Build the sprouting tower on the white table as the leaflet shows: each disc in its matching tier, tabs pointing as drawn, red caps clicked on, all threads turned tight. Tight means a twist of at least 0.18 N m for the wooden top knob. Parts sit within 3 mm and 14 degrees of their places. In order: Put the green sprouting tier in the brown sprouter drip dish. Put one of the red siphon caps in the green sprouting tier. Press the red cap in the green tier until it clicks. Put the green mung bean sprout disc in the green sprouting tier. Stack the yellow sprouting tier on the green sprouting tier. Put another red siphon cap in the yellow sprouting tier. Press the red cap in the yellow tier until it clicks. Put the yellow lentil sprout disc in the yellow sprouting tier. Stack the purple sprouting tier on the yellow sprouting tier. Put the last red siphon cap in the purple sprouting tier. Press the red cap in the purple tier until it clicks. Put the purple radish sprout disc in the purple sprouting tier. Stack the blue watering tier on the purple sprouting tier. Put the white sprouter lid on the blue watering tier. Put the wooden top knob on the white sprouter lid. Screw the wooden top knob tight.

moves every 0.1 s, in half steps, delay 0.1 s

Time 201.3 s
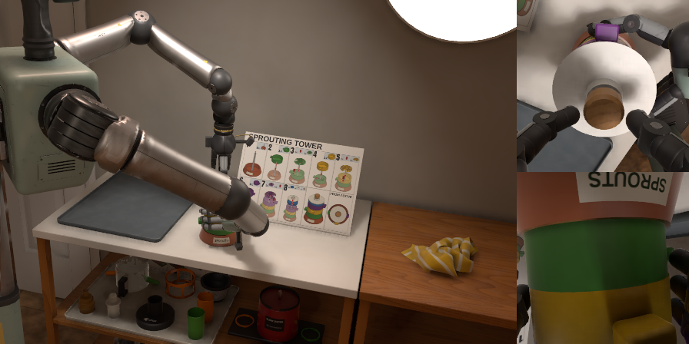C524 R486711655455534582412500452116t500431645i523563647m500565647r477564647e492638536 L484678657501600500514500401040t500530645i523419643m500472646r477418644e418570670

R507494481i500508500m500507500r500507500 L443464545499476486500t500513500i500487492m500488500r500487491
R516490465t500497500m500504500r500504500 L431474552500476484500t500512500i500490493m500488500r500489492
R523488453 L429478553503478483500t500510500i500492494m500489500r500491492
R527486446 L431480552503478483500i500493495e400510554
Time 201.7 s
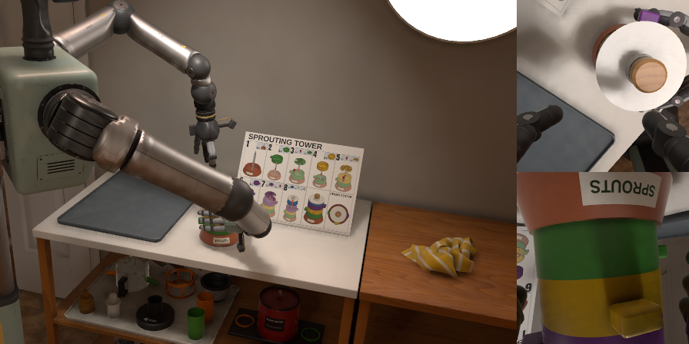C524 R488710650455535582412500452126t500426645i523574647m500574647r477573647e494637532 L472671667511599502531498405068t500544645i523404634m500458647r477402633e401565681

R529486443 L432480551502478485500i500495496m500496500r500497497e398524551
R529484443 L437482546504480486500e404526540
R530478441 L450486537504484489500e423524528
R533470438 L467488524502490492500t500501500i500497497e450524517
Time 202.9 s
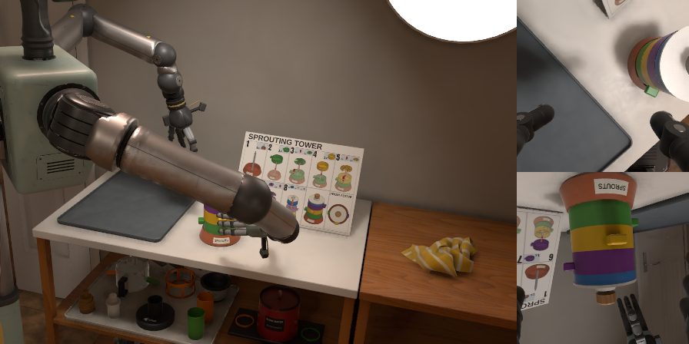C524 R504696622455534582412500452126t500424645i523574647m500574647r477574647e503623505 L455666681524597508548496412079t500549645i523401632m500452647r477400632e370572695

hold
hold
L499496497
hold
hold
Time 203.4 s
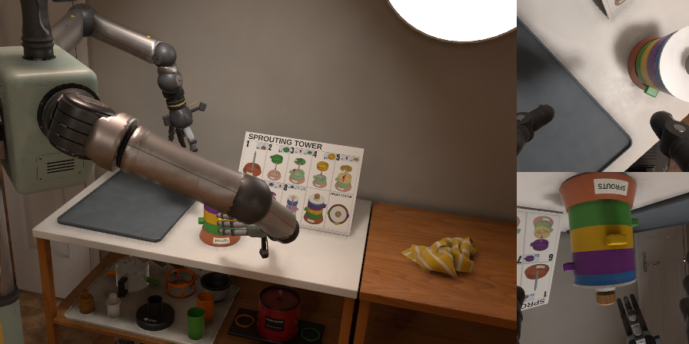C524 R504696622455534582412500452126t500424645i523574647m500574647r477574647e503623505 L455666681524597508548496412079t500549645i523401632m500452647r477400632e370572695

hold
L499498497
hold
hold
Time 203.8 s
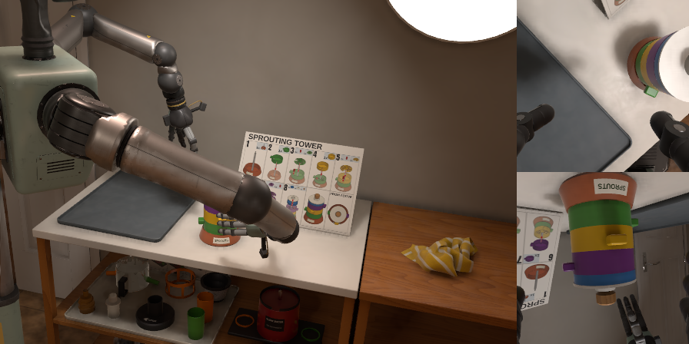C524 R504696622455534582412500452126t500424645i523574647m500574647r477574647e503623505 L455666681524597508548496412079t500549645i523401632m500452647r477400632e371572695

hold
hold
hold
hold
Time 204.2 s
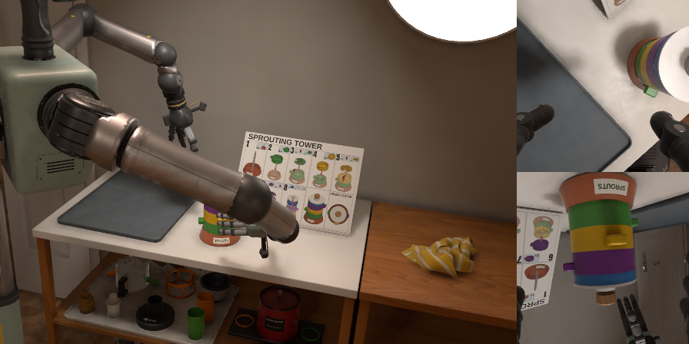C524 R504696622455534582412500452126t500424645i523574647m500574647r477574647e503623505 L455666681524597508548496412079t500549645i523401632m500452647r477400632e371571695

done
